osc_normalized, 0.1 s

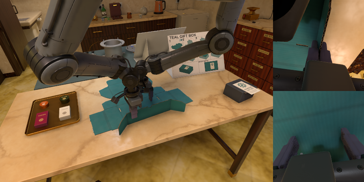R 319 -31 824, 0 0 -100, -34 -94 0, 94. L 244 106 857, 0 0 -100, -94 34 0, 7. Base. Camera -209 485 1402, 61 -55 -57, -69 -72 -4

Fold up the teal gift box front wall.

[0.000, 0.000, 0.000, 0.000, 0.000, 0.000, -1.00, 0.005, 0.000, 0.000, 0.000, 0.000, 0.000, 0.99, 0.000, 0.000, 0.000]
